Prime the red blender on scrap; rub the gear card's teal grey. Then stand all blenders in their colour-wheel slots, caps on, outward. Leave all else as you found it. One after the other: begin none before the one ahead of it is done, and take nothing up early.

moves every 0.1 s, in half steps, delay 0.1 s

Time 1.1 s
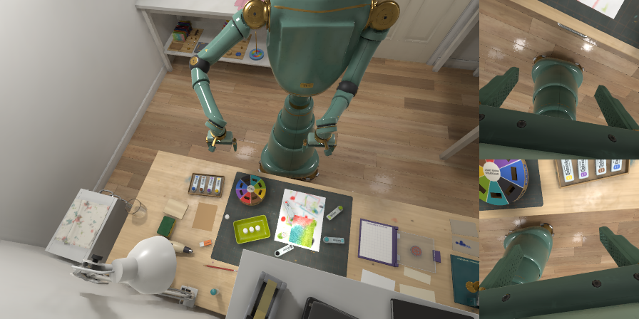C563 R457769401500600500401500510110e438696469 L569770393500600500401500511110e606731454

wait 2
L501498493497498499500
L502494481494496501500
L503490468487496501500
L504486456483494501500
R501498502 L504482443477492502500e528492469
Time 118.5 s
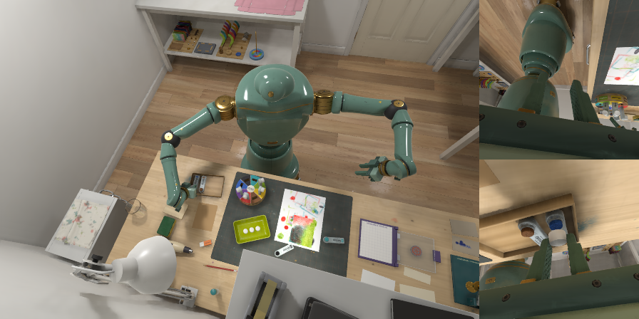C563 R409814371510580559401500516023e394751408 L618784374455582535439500421034e655739426

R500520500
R500520500
R498518501
R498510501
hold
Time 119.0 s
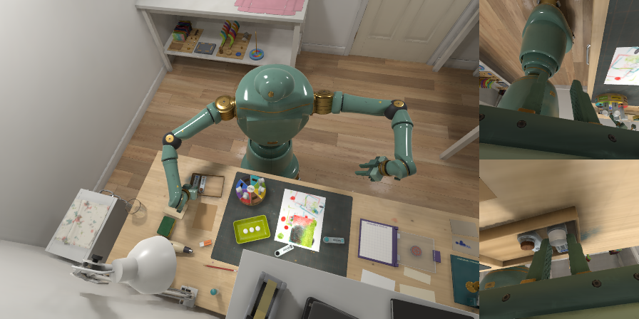C563 R409819371510580560401500517023e395754407 L618784374455582535439500421034e655739426

hold
R498490501
R500466500497498499500
R504436500489494494500
R509416500477486489500
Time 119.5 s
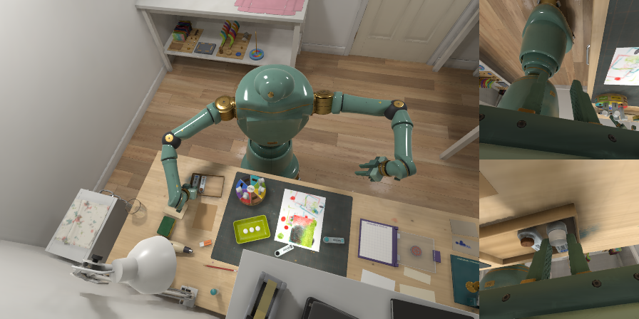C563 R409816371510580559401500516023e394752408 L618784374455582535439501421034e655739426

R520412500465474481500
R531416501455468475500
R546422503452464472500
R558430506449464471500
R570442509449464471500
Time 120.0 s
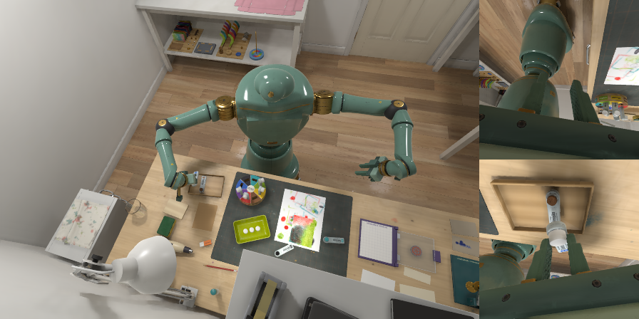C563 R416793371515594531403519488023e387746424 L618784374455582535439500421034e655739426

R581452513449464471500
R590468513449462471500
R597482510448462469500
R601496508450464468500
R600506506450464468500
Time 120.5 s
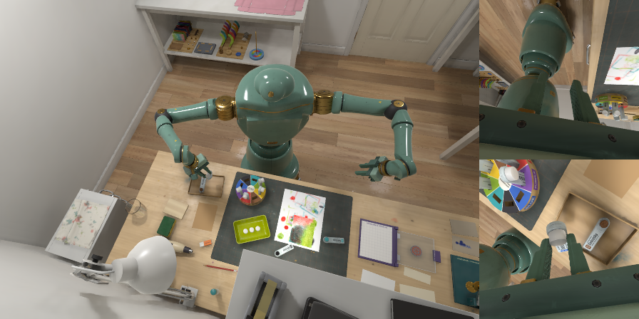C563 R438783374536593493421526444023e383747439 L618784374455582535439500421034e655739426

R596516502448464469500
R590524498451464470500
R577526495457470474500
R562526491463476477500
R543522493473482484500
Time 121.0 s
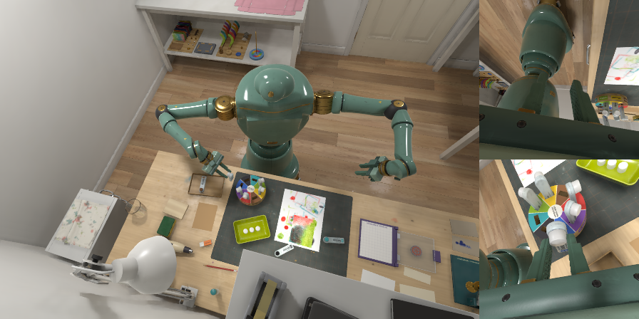C563 R463787374564571472451510414023e382749446 L618784374455582535439500421034e655739426

R528518494482486489500
R516510497489492494500
hold
R500502500
hold
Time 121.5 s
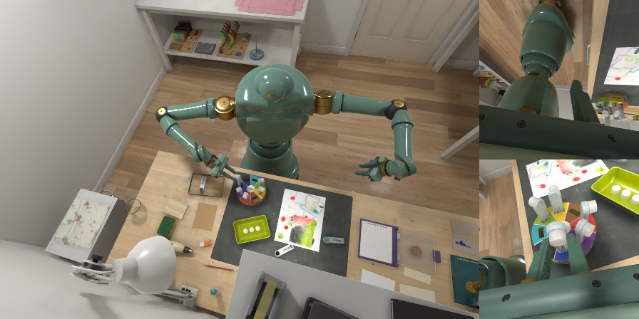C563 R471791373573560469461500408023e382750444 L618784374455582535439500421034e655739426

R500500500
hold
hold
R505508497499500498500
R511516495
R507518497
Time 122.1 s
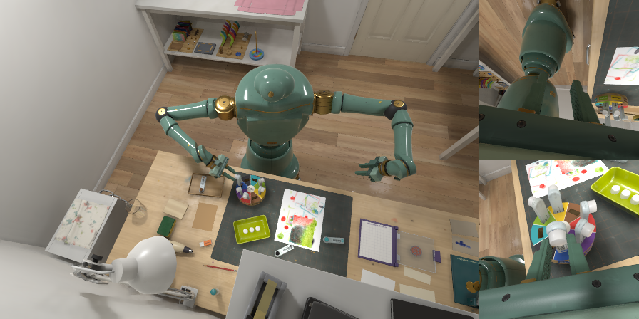C563 R471792372574560468461500408023e382750443 L618784374455582535439500421034e655739426

R502514499
R501512502
R501512502
hold
hold
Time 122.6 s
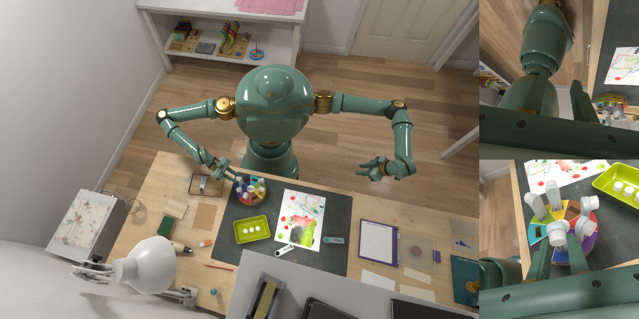C563 R472796372574560468461500408023e382751441 L618784374455582535439500421034e655739426

hold
R498512501
R500524500
R500526500
R499522503500500500514
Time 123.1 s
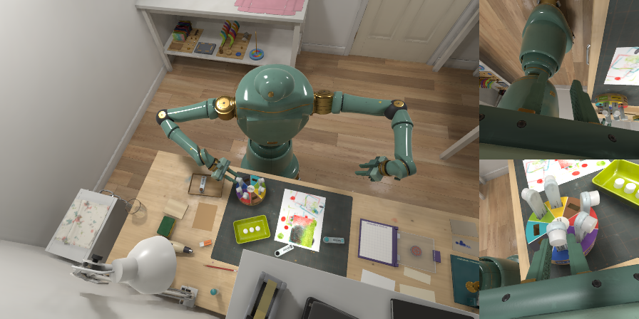C563 R472799372574560468461500408023e383751441 L618784374455582535439500421034e655739426

R499514503500500500511
hold
hold
hold
hold
